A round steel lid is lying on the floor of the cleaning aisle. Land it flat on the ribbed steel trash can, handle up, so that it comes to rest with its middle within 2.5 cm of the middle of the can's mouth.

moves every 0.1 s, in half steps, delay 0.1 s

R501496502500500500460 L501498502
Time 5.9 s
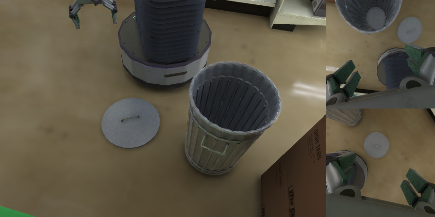C556 R447639431501600500403501477112e373594498 L561623452500600500402500479112e640582512

R502512503500508500460 L502498506
R504534505499520498460 L501496512
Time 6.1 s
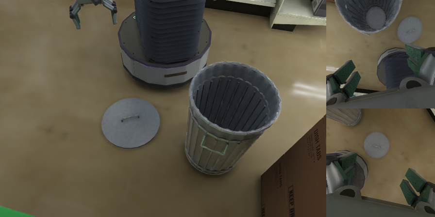C556 R447639430501600500402501478104e373594498 L561623452500600500402500479112e640582512

R505558509498526497460 L502496516
R506574511499530496474 L502496519
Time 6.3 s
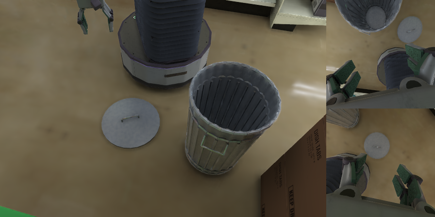C556 R448644431501600500401501487065e373595499 L561623453500600500402500479112e640582513

R509588511500530497500 L500498523
R509598511499530498500 L500498526
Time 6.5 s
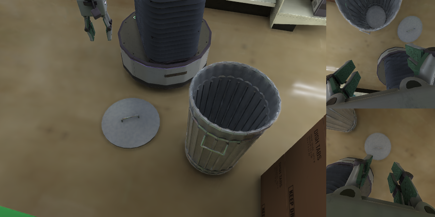C556 R448653432503600500400503498050e372596500 L561623455500600499402500479112e641582514

R509602511498532497500 L502498526
R508602514498532497500 L504498528
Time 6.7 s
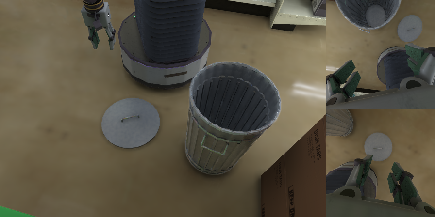C556 R449665433503600499401503510050e372598501 L561623458500600499402500479112e642583515

R508602514498530497500 L502498529
R510604513499530496500 L501498527
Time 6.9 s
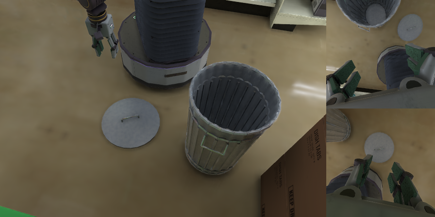C556 R450677435504600498403505522050e373601501 L562623460500600499402500479112e643583516

R509604511499530496500 L501496527
R509602511498530497500 L501496527
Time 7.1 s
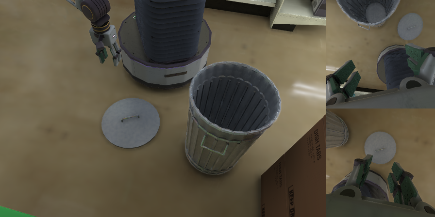C556 R451689436506600498406506533050e374605501 L562623463500600499402500479112e644583518

R507602512498530497500 L501498527
R507602512498530497500 L502498526
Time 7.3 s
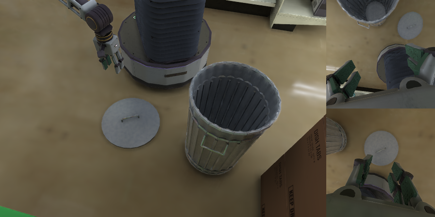C556 R452700437507600497410507544050e375609501 L562623466500600499402500479112e645583519

R509602511498532497500 L502496526
R509602511498532497500 L501496527
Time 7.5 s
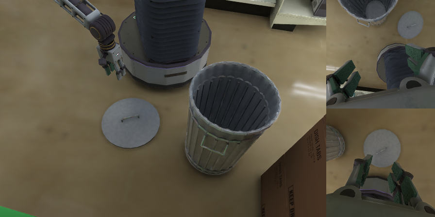C556 R453712438507600496416508554050e377614501 L562623469500600499402500479112e646583520

R507602512498530497500 L501498527
R506602511498530497500 L501498527
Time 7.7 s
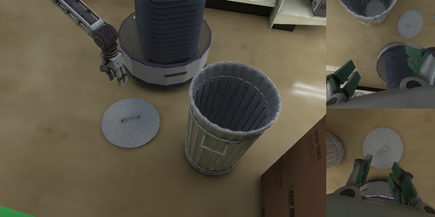C556 R454724439508600495423509563050e380619501 L562623472500600499402500479112e647583522

R507604510498530497500 L501498524
R507604510498532497500e539552498 L502498526
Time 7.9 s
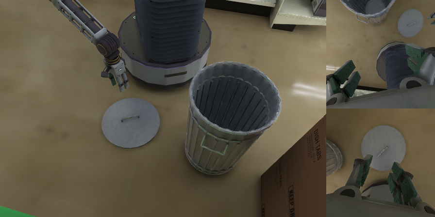C556 R454735441509599494431510572050e383625501 L562623474500600499402500479112e648583523

R506602508498532497500 L502498526
R505600506498530497500 L500498526
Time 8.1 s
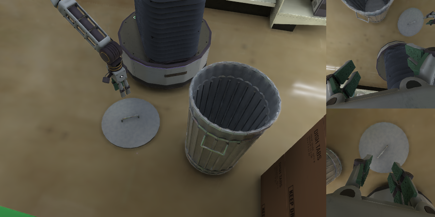C556 R455747441509599492441512580050e387631501 L562623477500600499402500479112e648583524

R503592508498530497500 L500498523
R502576506498532497500 L500496520
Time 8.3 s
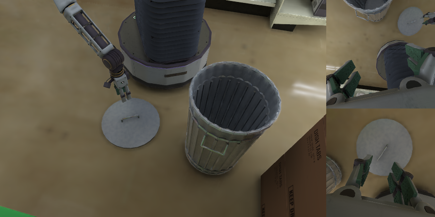C556 R456759442509599491450512586050e392637502 L562623479500600499402500479112e649583525

R502558503498530497500 L502496516
R501542502498528497500 L500498513
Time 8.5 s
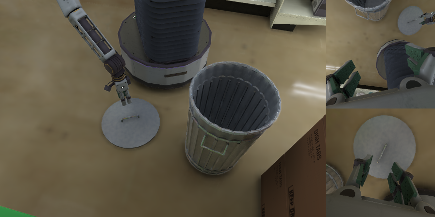C556 R456765443509599490458513590050e396642503 L562623481500600499402500479112e650583526

R500524500499522498500 L499498508
hold
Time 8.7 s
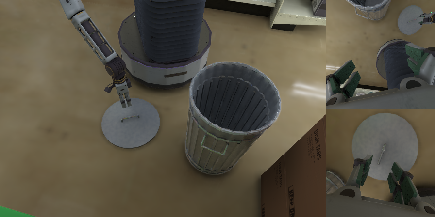C556 R456771443509599488470514594050e399645504 L562623482500600499402500479112e650583527

hold
hold
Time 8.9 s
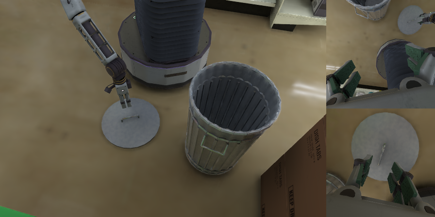C556 R456772443509599488472514595050e400646504 L562623482500600500402500479112e650583527

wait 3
R500494500 L501496504
hold
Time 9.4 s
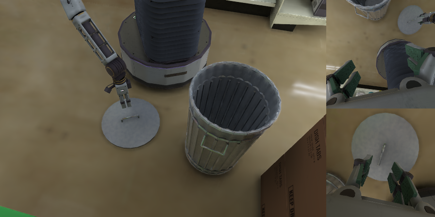C556 R456771443509599488472514595050e400646504 L562623482500600500402500479112e650583527

L501496502
hold
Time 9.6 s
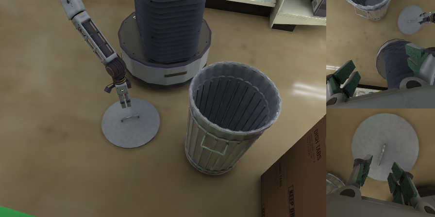C556 R456771443509599488472514595050e400646504 L562623483500600500402500479112e650583527

hold
R500498500 L500498503
R500508500e503514500 L500510503e500506500
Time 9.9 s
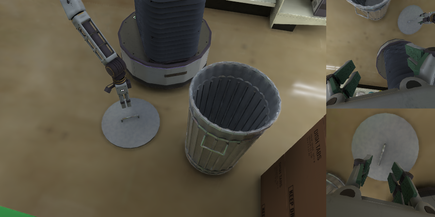C556 R456771443509599488472514595050e400646504 L562623483500600500402500479112e650583527

R501524502e501532502 L500526503e500524500
R500540503e502544499 L501540502e500542500
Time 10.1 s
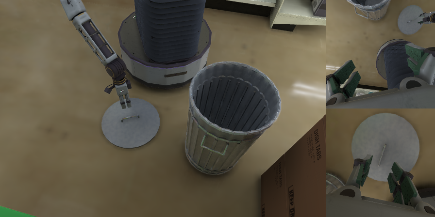C556 R456773443509599488472514595050e400647504 L562625483500600499402500479112e650583527

R500542500e502544499 L501542502e500546500
R500536500e500542500 L500536500e499542498
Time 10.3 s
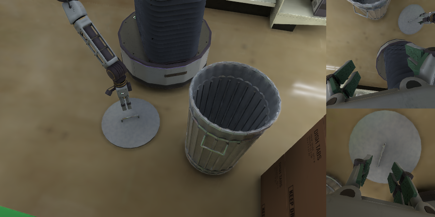C556 R456778443509599488472514595050e400652504 L562630483500600500402500479112e650588527

R500522500e497530500 L500522503e499530498
L500506503
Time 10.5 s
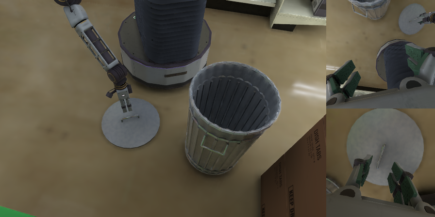C556 R456782443509599488472514595050e400656504 L562634483500600500402500479112e650592527

hold
L500498500
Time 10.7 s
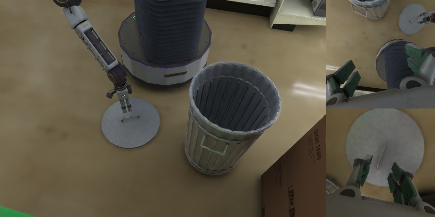C556 R456782443509599488472514595050e399658504 L562634483500600500402500479112e650594527

R501500502
hold
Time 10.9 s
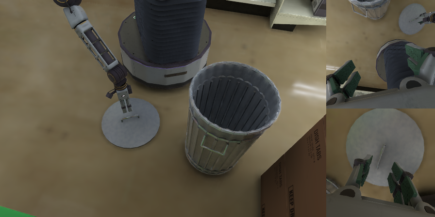C556 R456783443509599488472514595050e400658504 L562634483500600500402500479112e650594527

R500504500
R503524498
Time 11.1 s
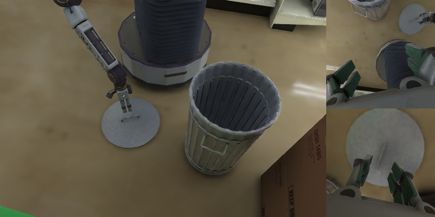C556 R456783443509599488472514595050e400658504 L562635483500600500402500479112e650594527

R506546495
R510562493499500498500
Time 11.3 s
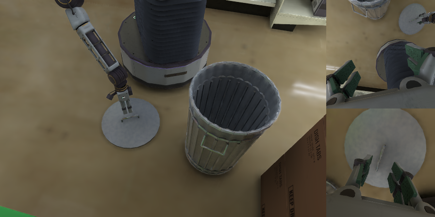C556 R457787442509599488472514595050e402659504 L562635483500600500402500479112e650594527

R511570491
R511566494499500498500
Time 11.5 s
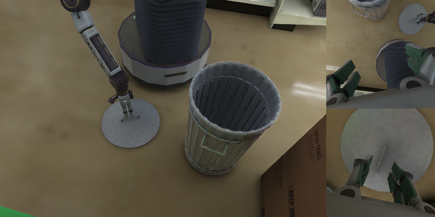C556 R458794441510599488472514595050e408663503 L562635483500600500402500479112e650594527

R509556495
R505540496500500500500
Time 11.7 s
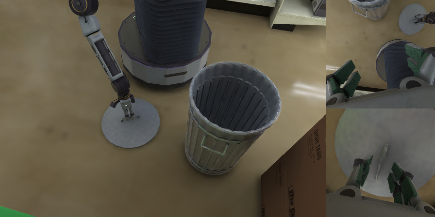C556 R459802440510599488472515595050e416666502 L562635483500600500402500479112e650594527

R505526496
R500512497
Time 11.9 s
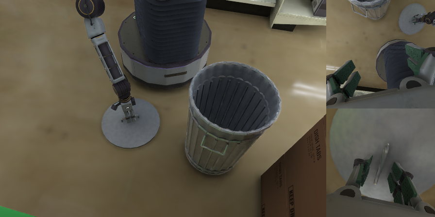C556 R459805440510599488472514595050e423669501 L562635483500600500402500479112e650594527

hold
hold
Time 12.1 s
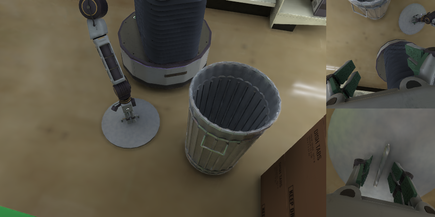C556 R459807439510599488472514595050e426670501 L562635483500600500402500479112e650594527

R501496502499500498460
R500496503500500500460
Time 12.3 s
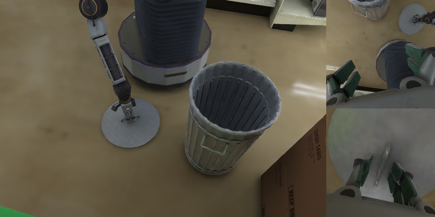C556 R459807439510599488472515595050e426670501 L562635483500600500402500479112e650594527

R500496503500500500460
R500496500500500500468
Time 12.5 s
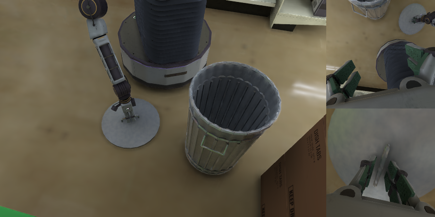C556 R459807439510599488472515595032e426669501 L562635483500600500402500479112e650594527

hold
hold
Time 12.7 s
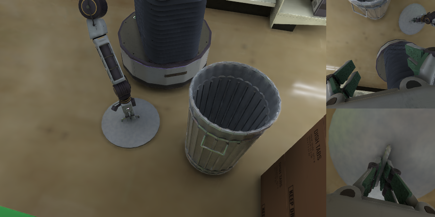C556 R459807439511599488472515595009e426669501 L562635483500600500402500479112e650594527

hold
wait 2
R500482500
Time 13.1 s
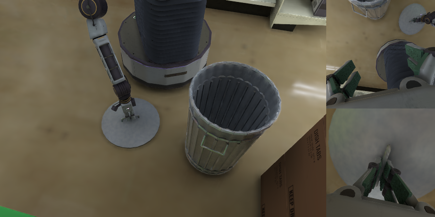C556 R459807439511599488472515595009e426669501 L562635483500600500402500479112e650594527

R502464499
R504444495
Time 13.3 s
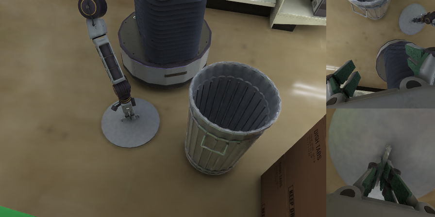C556 R459806440510599488472514595009e425669501 L562635483500600500402500479112e650594527

R505426496
R506410495
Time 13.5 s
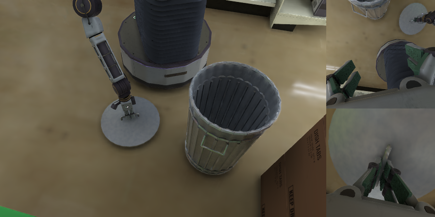C556 R460801439510599488473514595009e418667501 L562635483500600500402500479112e650594527

R511400494
R512392493
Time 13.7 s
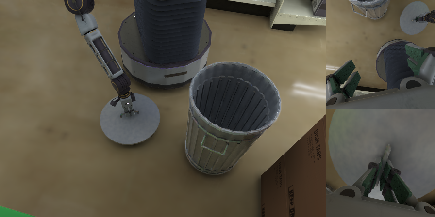C556 R460792439510599488473514595009e410663501 L562635483500600500402500479112e650594527

R514386492
R514382492
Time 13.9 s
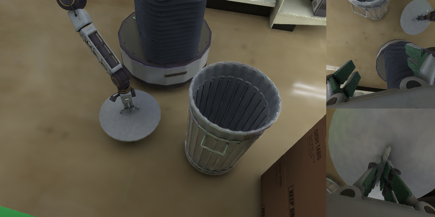C556 R461784439510599488473514595009e403658501 L562635483500600500402500479112e650594527

R515382493
R515382493
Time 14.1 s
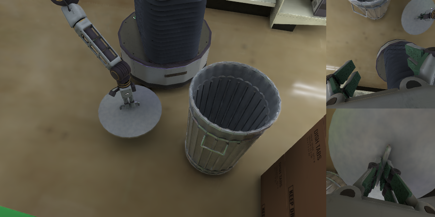C556 R462772438510599488473514595009e397653501 L562635483500600500402500479112e650594527

R517382492499498498500
R514384492
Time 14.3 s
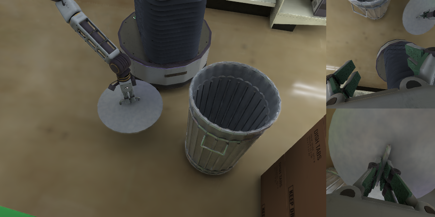C556 R464757438510599488473514595009e392648501 L562635483500600500402500479112e650594527

R514382492
R515382493
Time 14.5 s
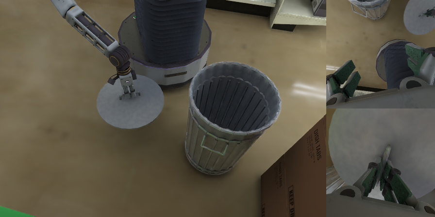C556 R465746437510599488472514595009e388643500 L562635483500600500402500479112e650594527

R515380493
R515382493
